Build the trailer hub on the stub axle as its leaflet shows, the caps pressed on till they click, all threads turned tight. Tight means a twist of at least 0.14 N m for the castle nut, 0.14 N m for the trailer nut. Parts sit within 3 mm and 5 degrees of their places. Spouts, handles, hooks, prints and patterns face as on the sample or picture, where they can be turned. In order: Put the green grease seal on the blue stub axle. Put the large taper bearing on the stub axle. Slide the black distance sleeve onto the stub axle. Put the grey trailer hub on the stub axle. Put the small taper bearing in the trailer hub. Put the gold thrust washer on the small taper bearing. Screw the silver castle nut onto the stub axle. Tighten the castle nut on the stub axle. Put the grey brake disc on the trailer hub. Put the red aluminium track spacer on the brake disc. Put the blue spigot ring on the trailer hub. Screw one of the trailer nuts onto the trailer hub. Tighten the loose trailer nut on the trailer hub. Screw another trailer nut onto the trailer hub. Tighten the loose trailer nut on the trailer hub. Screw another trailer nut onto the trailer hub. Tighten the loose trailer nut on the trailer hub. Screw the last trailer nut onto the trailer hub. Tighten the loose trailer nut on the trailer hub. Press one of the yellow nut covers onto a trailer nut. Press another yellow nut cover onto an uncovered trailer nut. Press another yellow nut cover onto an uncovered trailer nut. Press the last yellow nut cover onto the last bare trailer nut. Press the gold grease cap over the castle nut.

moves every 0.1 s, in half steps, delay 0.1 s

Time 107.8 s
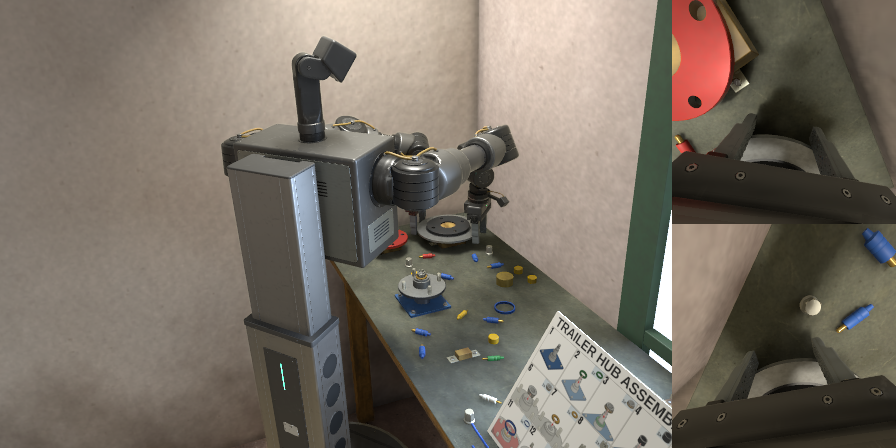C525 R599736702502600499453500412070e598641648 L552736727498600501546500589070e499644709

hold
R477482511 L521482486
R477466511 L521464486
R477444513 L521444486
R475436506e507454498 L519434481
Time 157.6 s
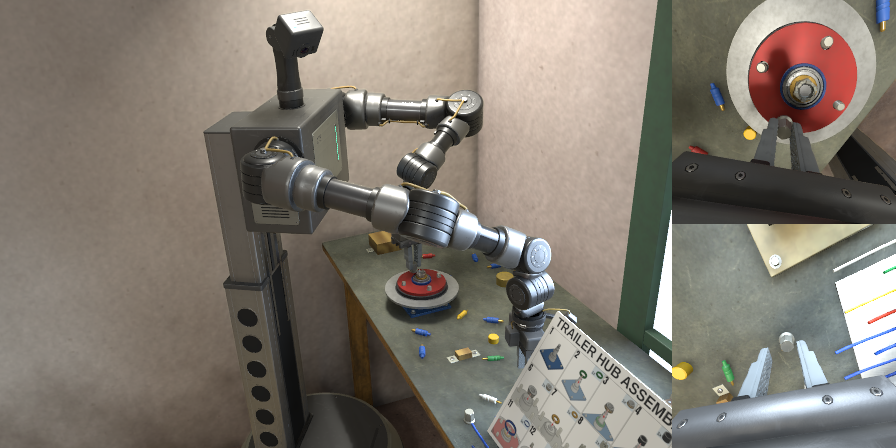C525 R589733529500600500508500400034e537630523 L539721636500600500408500460017e581623669

L499504502500626500500
L499504502501626498500
L499504502501624498500
Re500500500 L500504503502626501500e499496494
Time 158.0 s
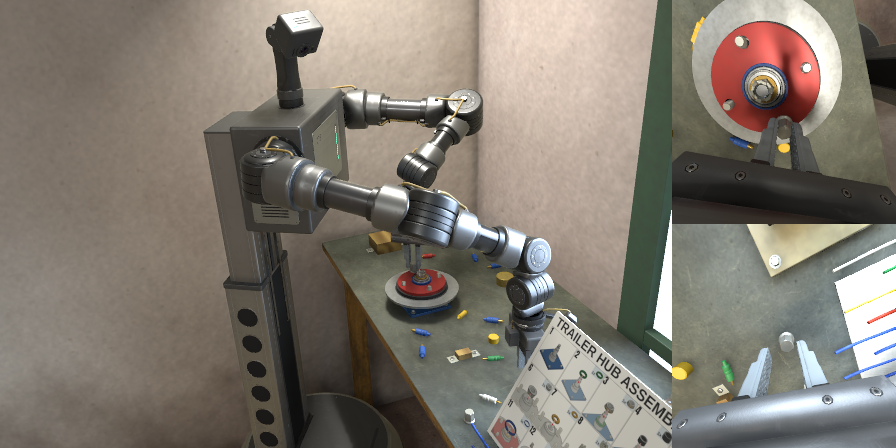C525 R589733529500600500508500400034e537630523 L539721636500600499411500546017e581622669

L502504501501626498500
L500502503501626498500
L502502501501626498500
L502502501500618500500
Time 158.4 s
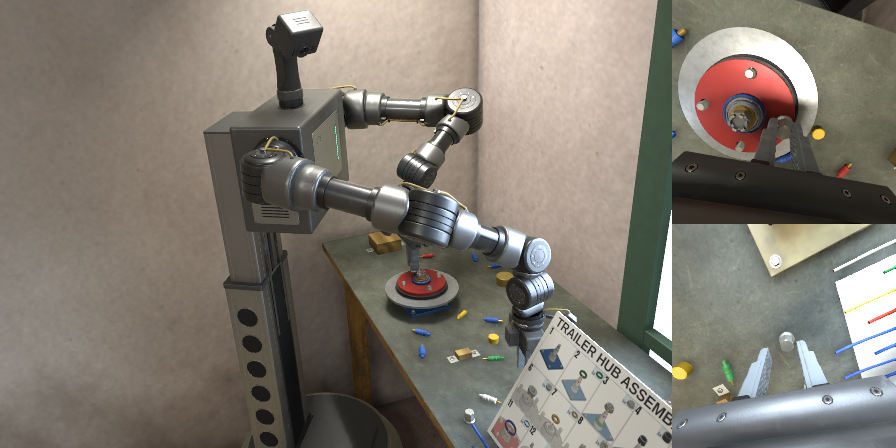C525 R589733529500600500508500400034e537630523 L539721636500600500480500598017e581621668

L502502501500576500500e500496497
hold
hold
hold
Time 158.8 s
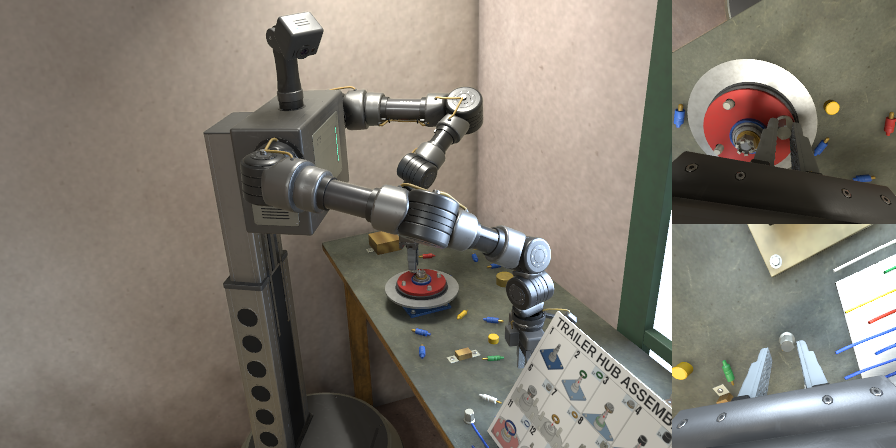C525 R589733529500600500509500400034e537631522 L539721637500600500535500594017e581620668

hold
L502502501500500500510
L502500501500490500500
L502500501501450498500
L500500500501406498500
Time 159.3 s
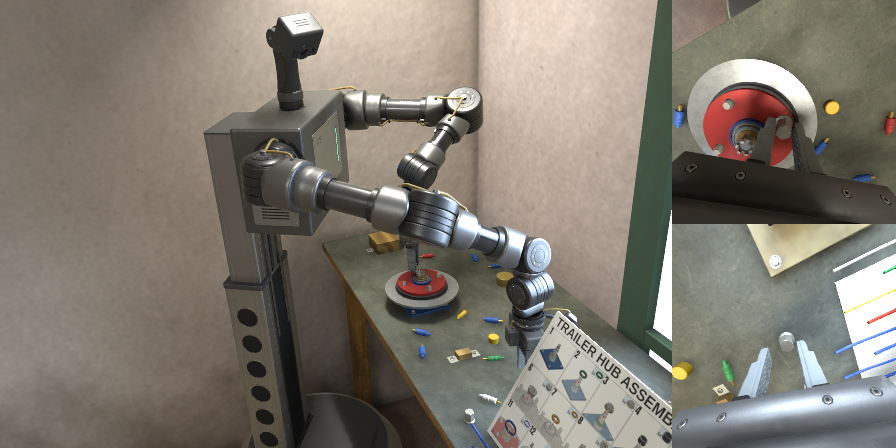C525 R589733529500600500508500400034e537631522 L539722637500600500533500594027e581620668

L498500499498384499500
L498500499498378499500e502502501
L499500502500376500500
L500500500500376500500
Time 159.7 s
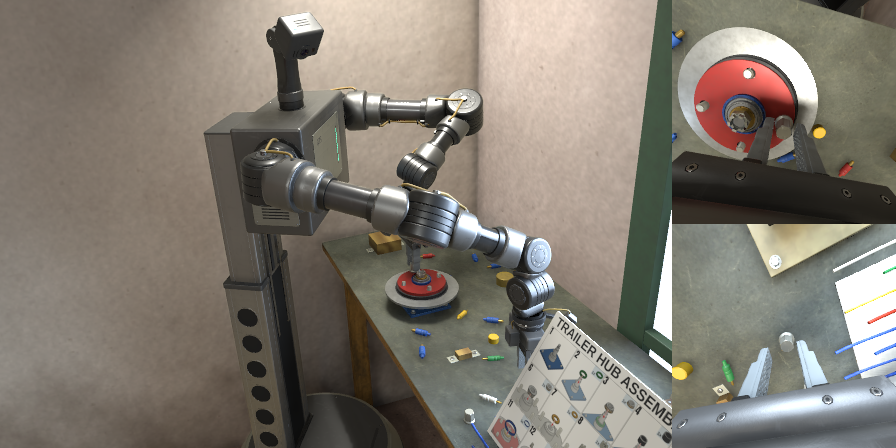C525 R589733529500600500508500400034e537631522 L539722637500600500461500592027e581621668

L500500500500378500500e502500501
L500500500500378500500
L500500500500378500500
L500500500500378500500
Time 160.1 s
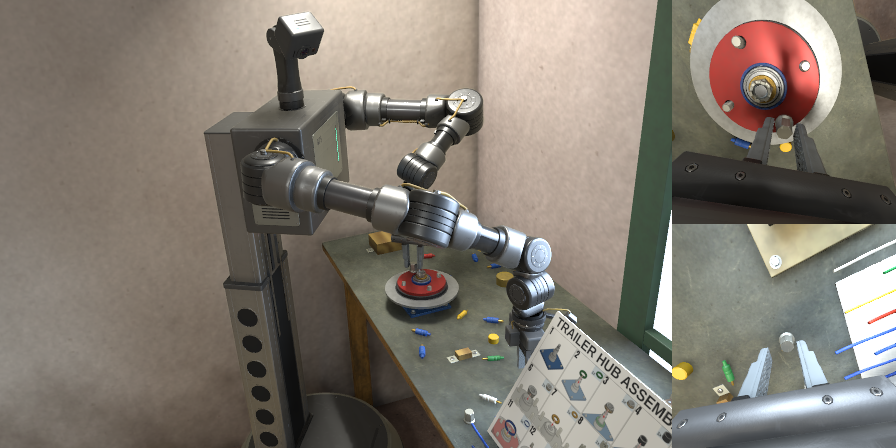C525 R589733529500600500508500400034e537631522 L539722637500600500404500529027e581621668

L500500500500378500500
L499500502500378500500e498500499
L499500502500378500500
L500498500501378498500
